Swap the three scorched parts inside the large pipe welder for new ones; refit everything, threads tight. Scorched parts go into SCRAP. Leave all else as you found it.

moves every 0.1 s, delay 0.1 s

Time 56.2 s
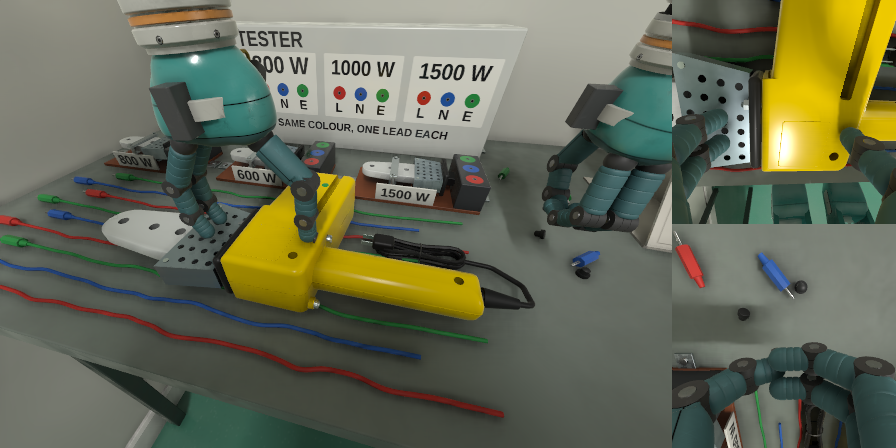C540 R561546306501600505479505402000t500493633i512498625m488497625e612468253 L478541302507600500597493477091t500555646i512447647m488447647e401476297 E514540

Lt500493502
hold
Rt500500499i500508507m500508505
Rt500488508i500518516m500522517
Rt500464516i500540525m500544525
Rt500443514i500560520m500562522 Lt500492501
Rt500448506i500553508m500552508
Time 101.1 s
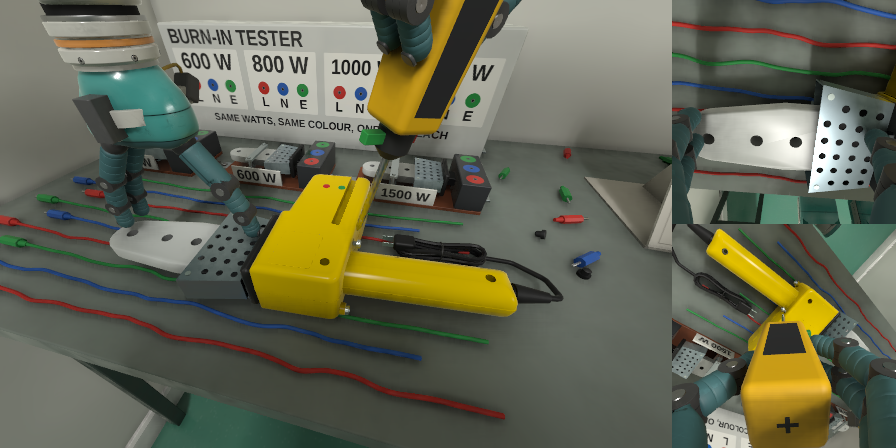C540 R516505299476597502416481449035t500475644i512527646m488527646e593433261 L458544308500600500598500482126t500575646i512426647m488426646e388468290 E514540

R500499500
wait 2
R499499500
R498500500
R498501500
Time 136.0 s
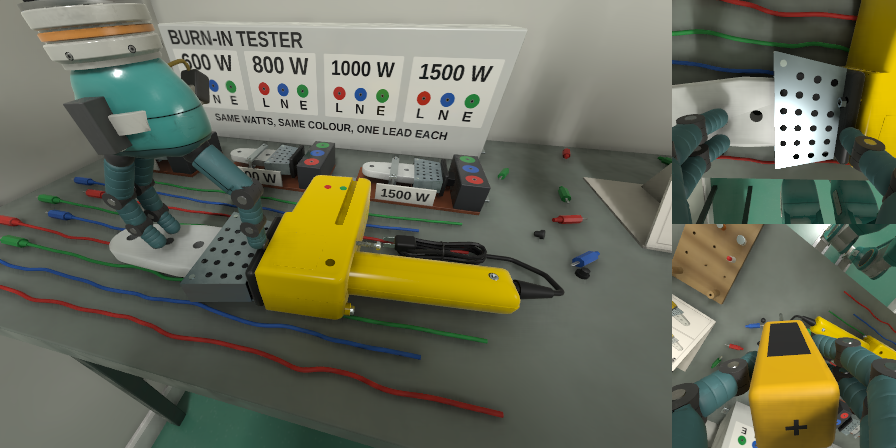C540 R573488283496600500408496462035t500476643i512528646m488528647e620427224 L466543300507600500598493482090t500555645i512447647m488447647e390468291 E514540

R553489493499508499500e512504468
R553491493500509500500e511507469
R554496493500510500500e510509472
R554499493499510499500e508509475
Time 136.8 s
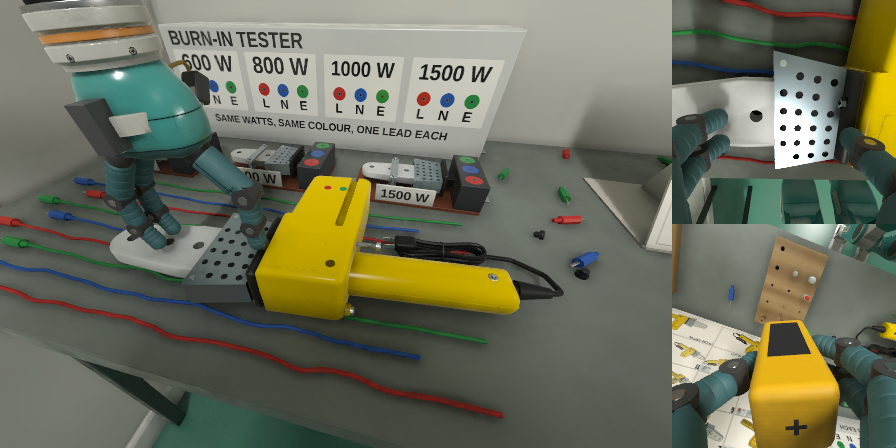C540 R620484274495600500401495490035t500476643i512528646m488528647e628434201 L466543300507600500598493482090t500554645i512447647m488447647e390469291 E514540

R554500493500508499500
R554500493499508500500 Lt500493502
R554500492499508500500
R554500492500508499500
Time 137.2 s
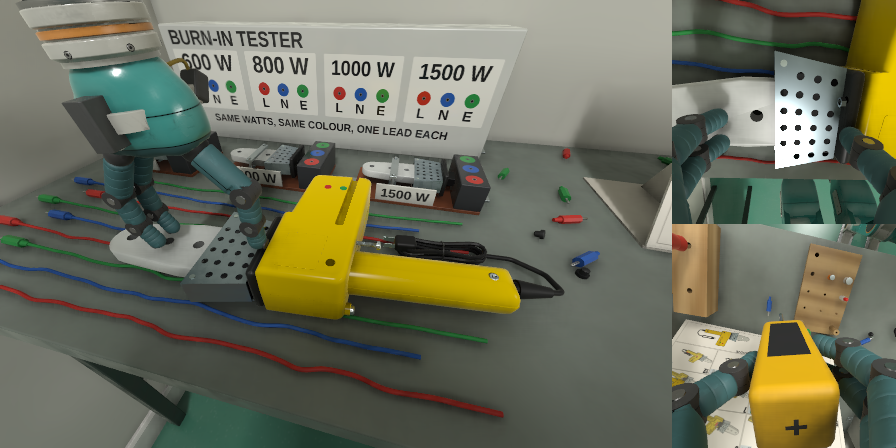C540 R644484270495600500400495502035t500476643i512528646m488528647e628435199 L466543301508600500598493482090t500555646i512447647m488447647e390468291 E514540

R553500493500509499500
R553500493499509499500
R553500493499508499500e499499522 Lt500494501
R551501494500508500500e497501530
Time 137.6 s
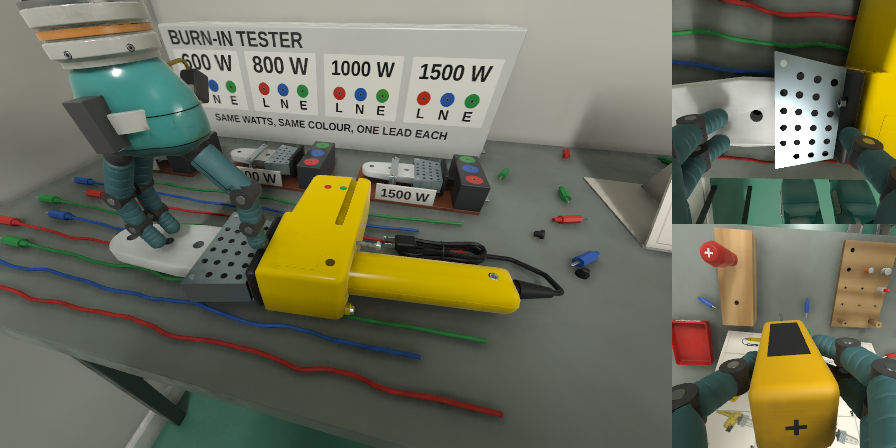C540 R671484265495600501402495517035t500476643i512528646m488528647e628436206 L466543301508600500598493482090t500554646i512447647m488447647e390468291 E514540

R545509495500507500500e496505533
R539521496499505499500
R529525498500503499500
R517528500
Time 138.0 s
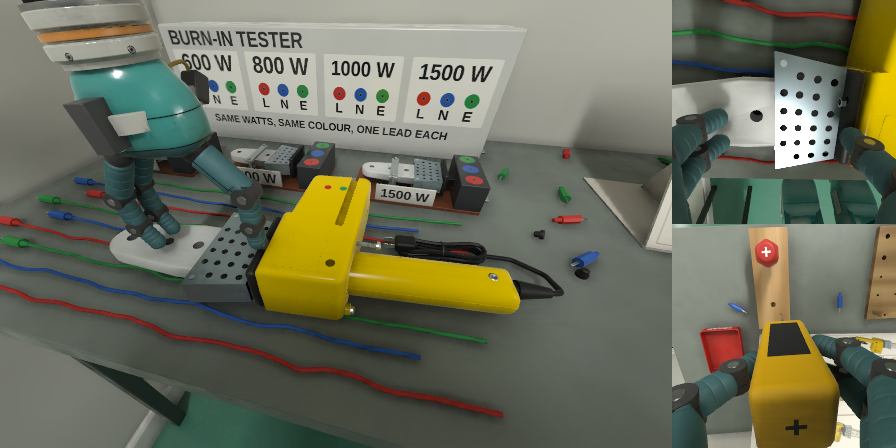C540 R685491263495600501403495524035t500476643i512528646m488528647e627442220 L466543300507600500598493482090t500555646i512447647m488447647e390469291 E514540

R508520501
R502508501
hold
hold
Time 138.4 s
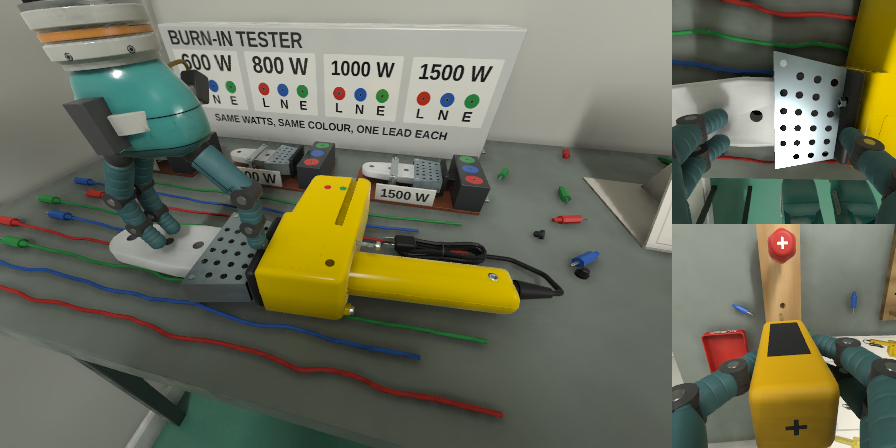C540 R687496263496600501403495524035t500476643i512528646m488528647e627444221 L466543300507600500598493482090t500555646i512447647m488447647e390469291 E514540

R500501501
R499504500
R498508499
R497509497500501501500
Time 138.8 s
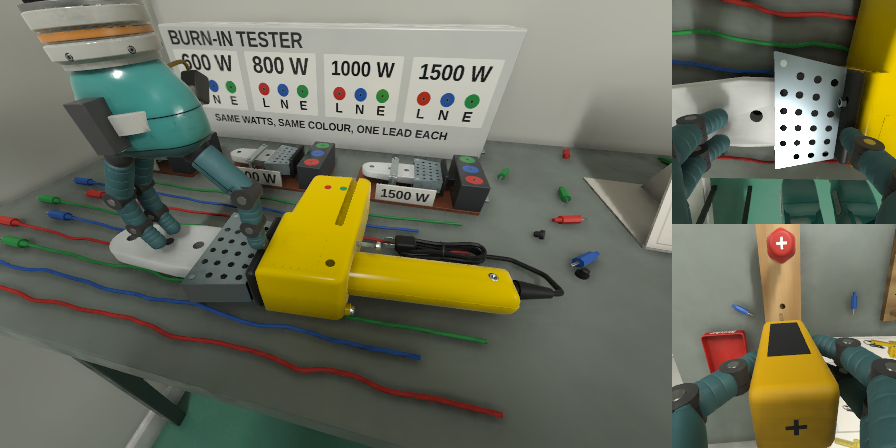C540 R686498262496600501403496524035t500476643i512528646m488528647e628444219 L466543300508600500598493482090t500555646i512447647m488447647e390469291 E514540

R497509498 Lt500494501
R499505499
hold
hold
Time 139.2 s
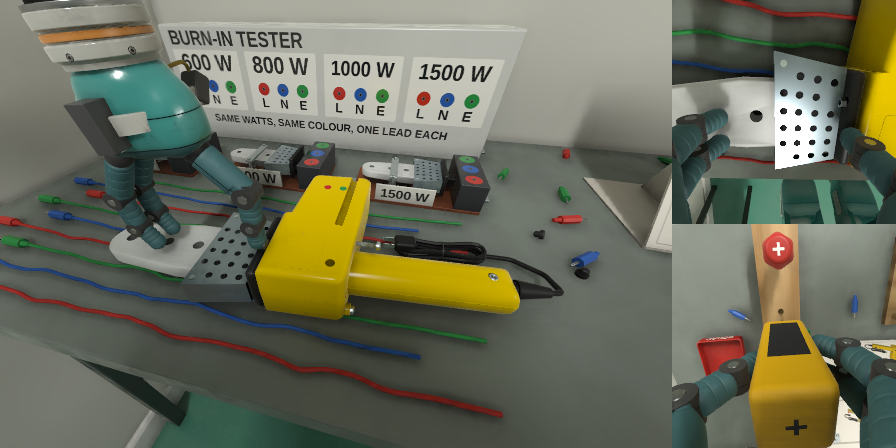C540 R686501261495600501403495525035t500476643i512528646m488528647e629444216 L466543301507600500598493482091t500555645i512447647m488447647e390469291 E514540

hold
R500504502 Lt500494502
R500508502
R500509501
R500509501
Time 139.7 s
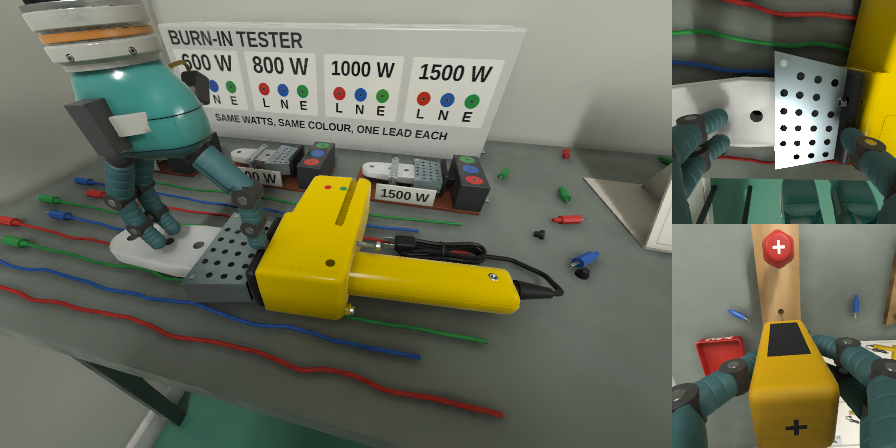C540 R686503261495600501403495525035t500476643i512528646m488528647e629445216 L466543300507600500598493482091t500555645i512447647m488447647e390469291 E514540

R500513501
R500517502 Lt500494503
R500520502
R500521502
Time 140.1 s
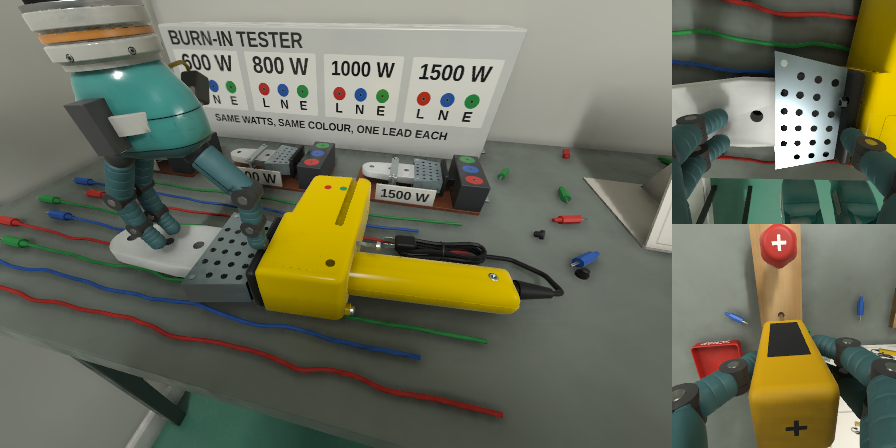C540 R685511261495600501403495525035t500476643i512528646m488528647e630448215 L466543300507600500598493482091t500555646i512447647m488447647e390469291 E514540

R500518501
R500513501 Lt500493502
R500509502
R500507502
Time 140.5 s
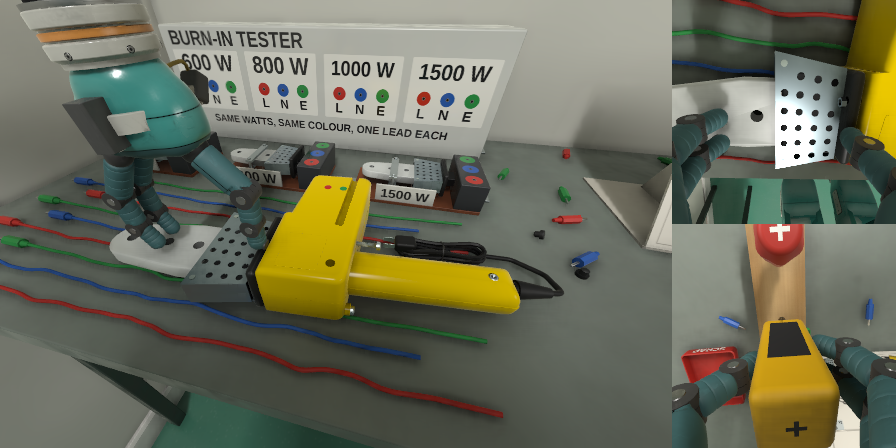C540 R685517261495600501403495525035t500476643i512528646m488528647e630450215 L466543301508600500598493482091t500555646i512447647m488447647e390468291 E514540

R500504502
hold
hold
R501502502t500530486i500473491m500472490 Lt500493501
Rt500511497i500490498m500490498
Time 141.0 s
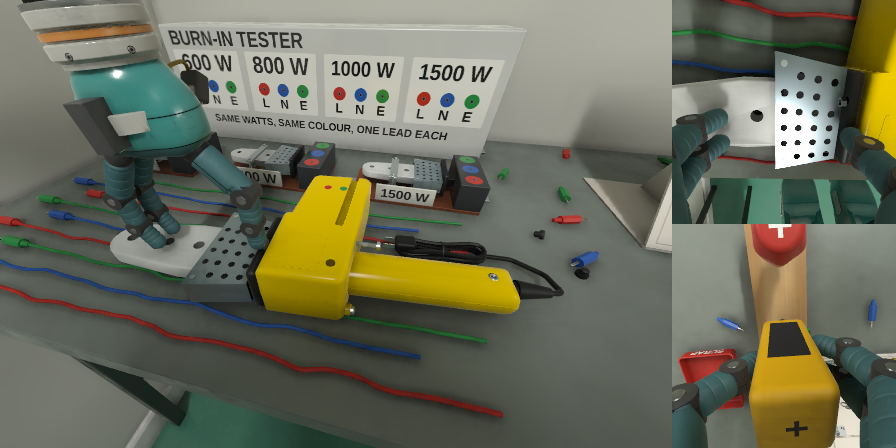C540 R685518261495600501403495525035t500476643i512528646m488528647e630450215 L466543301508600500598493482091t500555646i512447647m488447647e390469291 E514540

Rt500499500i500501500m500501500
Rt500498500i500502500m500502500
Rt500497500i500503500m500503500
R500501502t500497500i500503500m500504500
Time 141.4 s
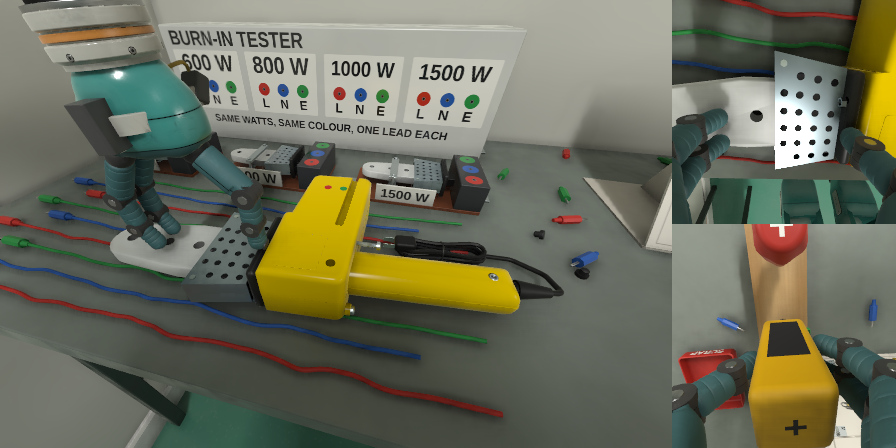C540 R686519261495600501403495525041t500473644i512531647m488531647e630451215 L466543301508600500598493482091t500555645i512447647m488447647e390469291 E514540

Rt500490501i500507500m500507500
Rt500490501i500505500
Rt500492501m500504499
Rt500496501
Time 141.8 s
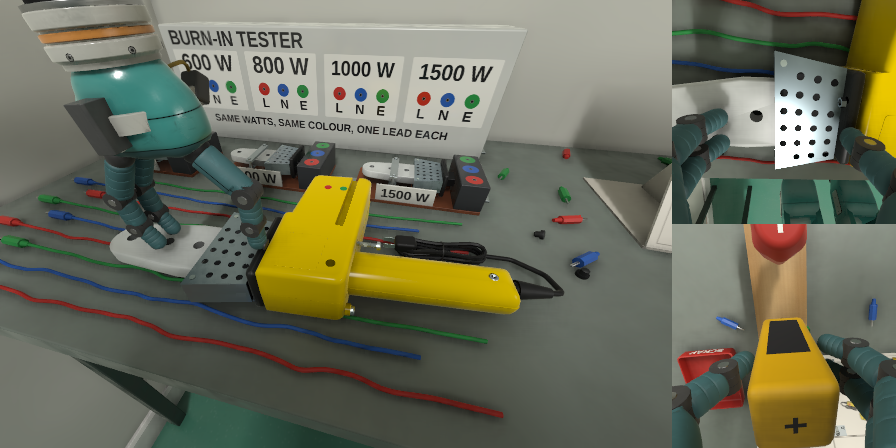C540 R685519261495600501403495525055t500465644i512536647m488537647e630450215 L466543300508600500598493482090t500555645i512447647m488447647e390469291 E514540

hold
hold
hold
R500488501t500498500i500503500m500502500 L497512498
R500475501 L498507499
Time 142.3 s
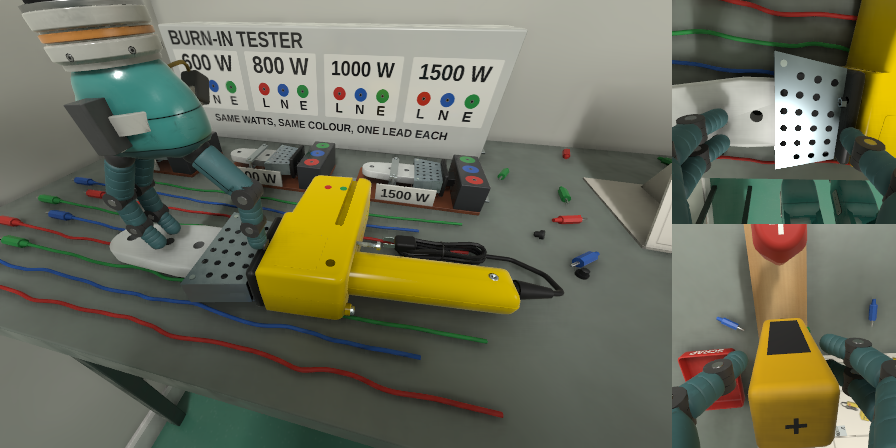C540 R685517261495600501403495525059t500462645i512537647m488538646e630450215 L466543300507600500598493482091t500555645i512447647m488447647e390469291 E514540

R500468501i500502500 L499502499t500493502
R500468500 L500498499
R500467500 L500491500
R498469501t500496500i500504500m500504500 L500485500
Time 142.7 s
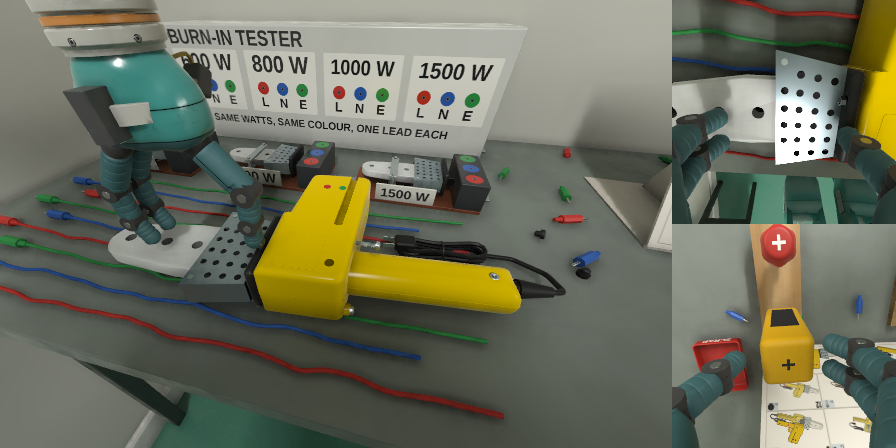C540 R685500261495600502403495525062t500460645i512539647m488539646e629445215 L466539300501600500598499482085t500549647i512447647m488447647e392467293 E514540

R486479504499497500500t500487500i500513500m500512500 L501487497500498502500t500503499
R473490507499493500500t500479500i500521500m500520500 L501492495500497501500t500505499
R466497509500488500500 L501497496t500505499
R464501510501483500500m500511500 Lt500503499
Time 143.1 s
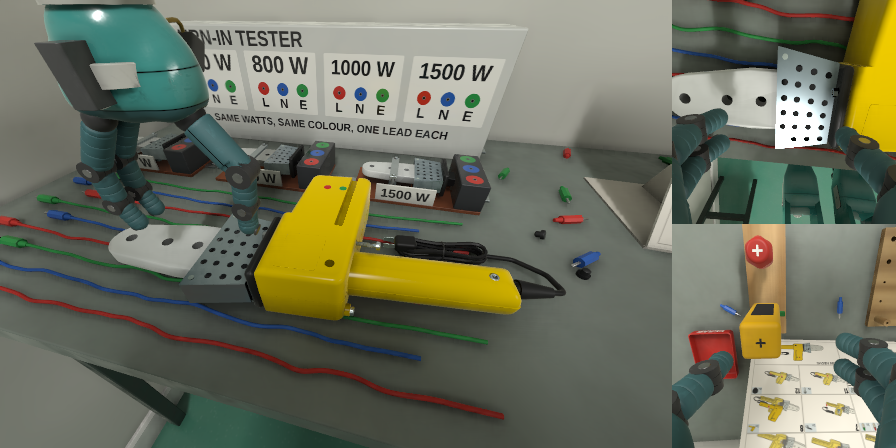C540 R676495264495600501401495514096t500443646i512556647m488556647e629440207 L466535299500600501599500485088t500553646i512447647m488447647e393465293 E514540

R463502510501482500500e499493483
R464502510500482500500
R464501510500481500500
R464502510501481500500
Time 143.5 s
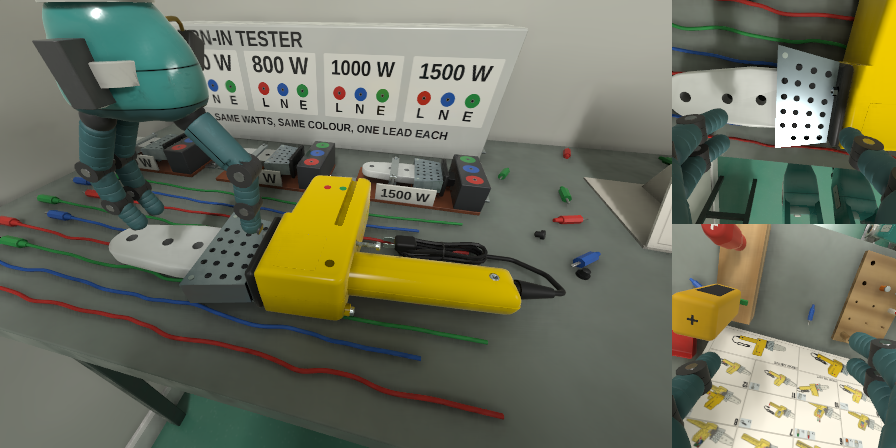C540 R660495268496600501401496486104t500439645i512560647m488560647e629438201 L466536299500600500599500485090t500554646i512447647m488447647e393465293 E514540

R463502510501482500500
R464501510500482500500 L500501499
R464501510500482500500
R463501510500482500500
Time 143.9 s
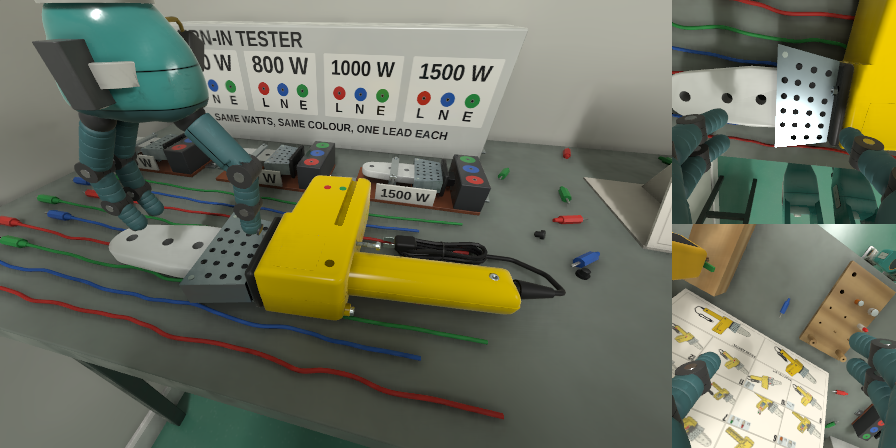C540 R643495273496600500409497459104t500439645i512560647m488560647e629437200 L466536299500600500599500485090t500554646i512447647m488447647e393465293 E514540

R463501510501481500500
R464501510501481500500
R464501510500482500500
R464501510500482500500
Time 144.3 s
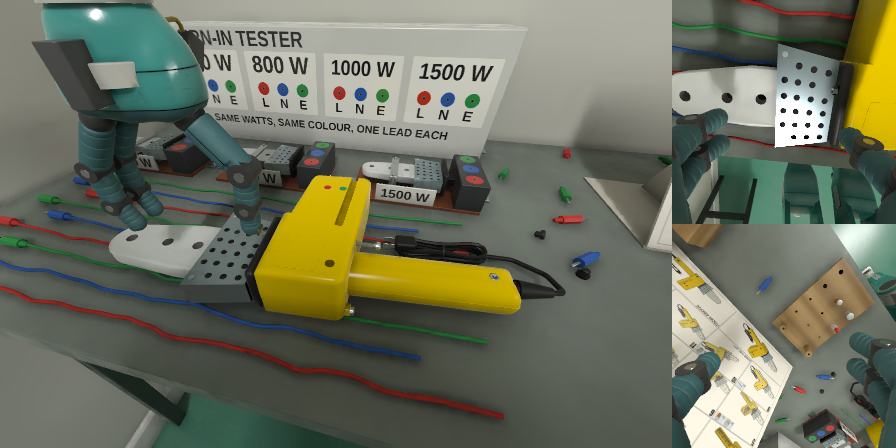C540 R625495277497600500427498432104t500439645i512560647m488560647e629436202 L466536299500600500599500485090t500554646i512447647m488447647e393465293 E514540

R463501510500482500500e498494512
R464501510501482500500e497493514
R464501510501482500500
R464502510500482500500
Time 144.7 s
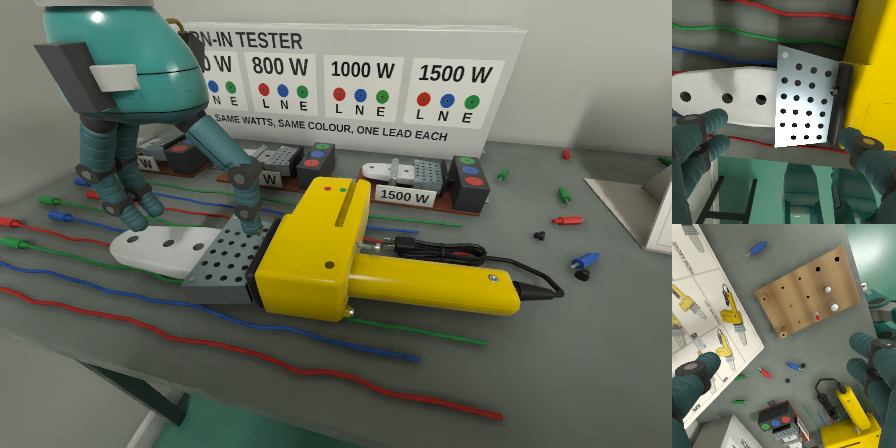C540 R613496279497600501445499416104t500439645i512560647m488560647e629435206 L468537297500600500599500484090t500554646i512447647m488447647e395466292 E514540

R464500510500482499500
R463500510500481499500
R464500509500481500500
R466501509500482500500
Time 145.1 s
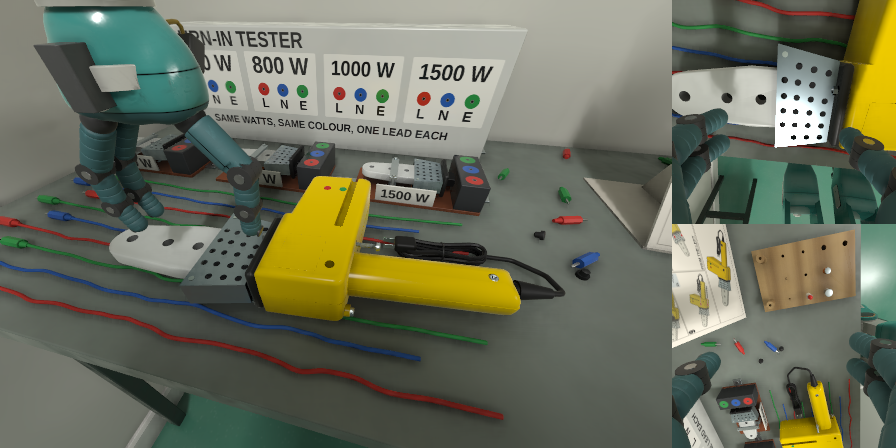C540 R595496284498600500475500403104t500439645i512560647m488560647e626433215 L468536297500600500599500484090t500554646i512447647m488447647e395466292 E514540

R468501509501482500500e492494519
R470501508501482500500
R471500508500482500500
R471499508500482500500
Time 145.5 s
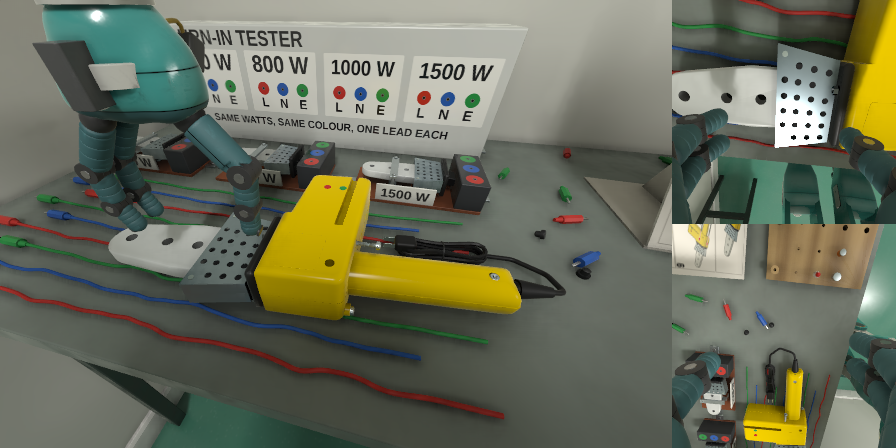C540 R580495290498600500503500400104t500439645i512560647m488560647e621431226 L466536299500600500599500485090t500554646i512447647m488447647e393465293 E514540

R471501507500482500500
R471501507500481500500
R471501508501481499500
R471501508501482499500
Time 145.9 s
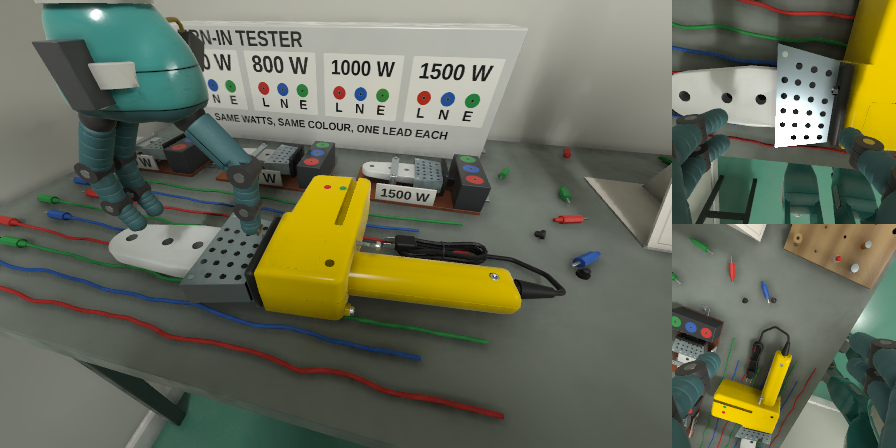C540 R567496293499600501531501405104t500439645i512560647m488560647e616430235 L466536299500600500599500485090t500554646i512447647m488447647e393465293 E514540

R471502507500482500500e486497520
R472505508500482500500
R469509509500482500500
R464512509500482500500
